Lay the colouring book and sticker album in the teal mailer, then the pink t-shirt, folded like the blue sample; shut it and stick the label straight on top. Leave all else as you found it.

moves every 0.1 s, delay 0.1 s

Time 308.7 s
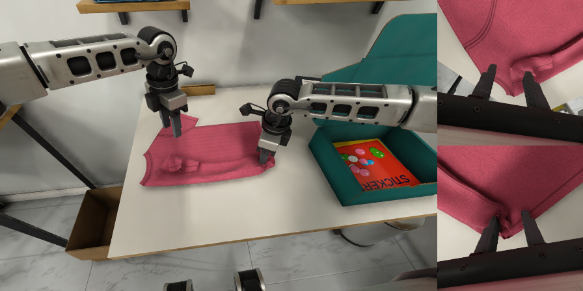C551 R536617334500600503539497592036e599547299 L469597341497600491566495425044e421534294 E492550

R500502500498500500500 L501510505503514498500
L501511505503514498500
R500501500498500500500 L501511505503515499500
L501511505502515499500
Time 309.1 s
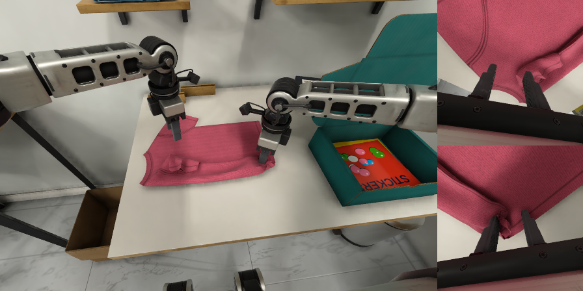C551 R536617334500600500539500592036e598547300 L469602343498600495548497412044e421537294 E492550

R500501500499500499500 L501511505502515498500
R500501500498500499500 L500511505503515498500
R500501500498500500500 L500512504502514499500
R500501500498500500500 L501512504501514499500
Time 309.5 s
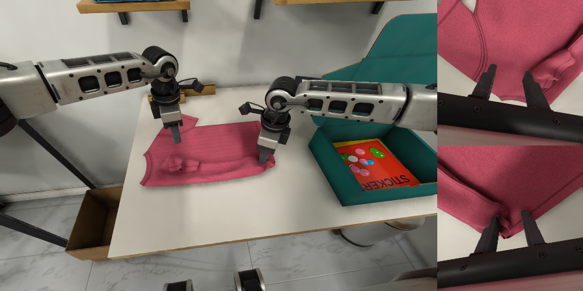C551 R536617334500600497539502592036e597547300 L470607345500600499525499403044e421539294 E492550

L501513504501514500500
R500501500499500500500 L500513503500513500500
R500501500499500500500 L501512502500511500500
R500501500499500500500 L501510502500509500500
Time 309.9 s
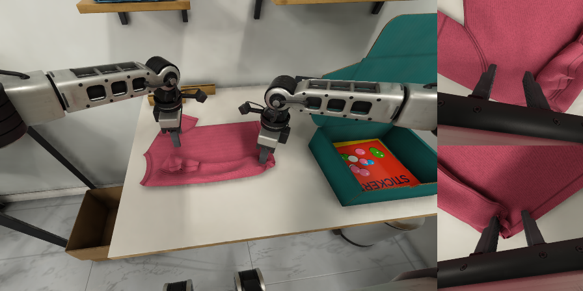C551 R536618334500600495539504592036e597547301 L470613347500600500504500400044e423542294 E492550

R500501500499500500500 L500508502500507500500
L500506502500506500500
L500504501
R500501500
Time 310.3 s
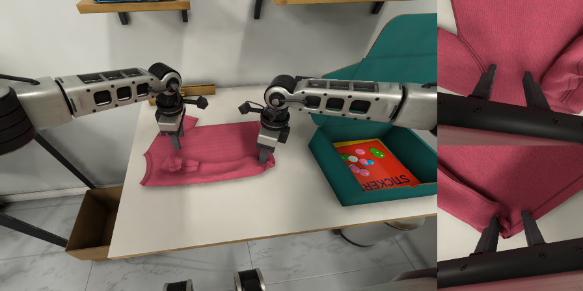C551 R536618334500600494539506592036e596547301 L470616348500600500492500400044e425544294 E492550

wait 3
R500502500 L500501500
hold
R500502500 L500501500
L500501500
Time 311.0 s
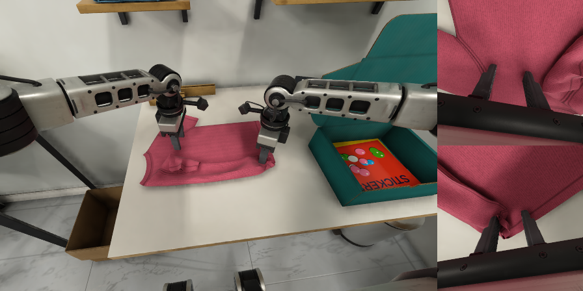C551 R536618334500600494539506592036e596547301 L470617348500600500492500400044e425544294 E492550

hold
L500502500
R500503500
hold
R500502500
R500502498 L500501499
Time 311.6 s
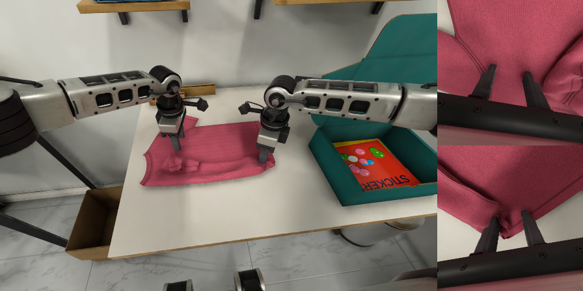C551 R536618334500600494539506592036e596547301 L470618348500600500492500400044e425545294 E492550

R500502495 L500502495
R499502491 L499501491
R499502488 L499501489
R500502487 L499501489
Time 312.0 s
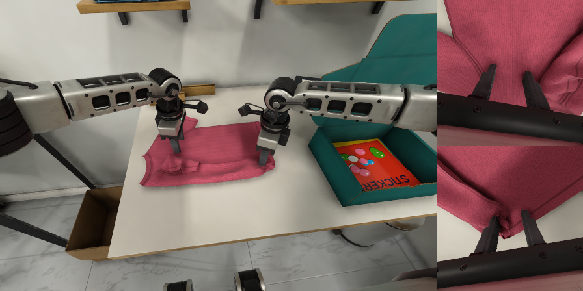C551 R536618331500600494539505592036e597548300 L470618344500600500492500400044e422545293 E492550

R500502487 L499502488
R499501488 L499503489
R499501490 L499504491
R500501493 L499504493
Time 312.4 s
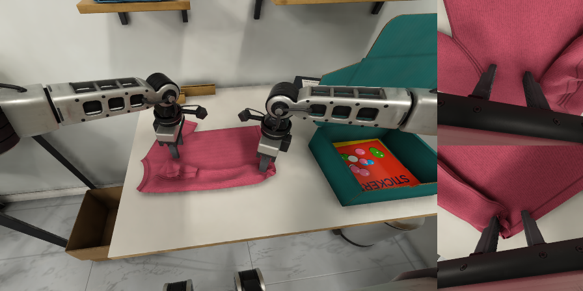C551 R535618326500600494539506592036e599548299 L469618340500600501492500400044e419544292 E492550

hold
hold
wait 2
L499497497499500500495
L499490494499500500490
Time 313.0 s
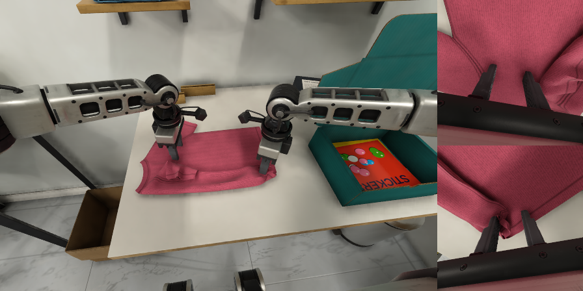C551 R535618325500600494539506592036e599548299 L469618339500600500492500400044e418544292 E492550

L499483489
L497480484500500500492
L495484478
L493489474500500500493
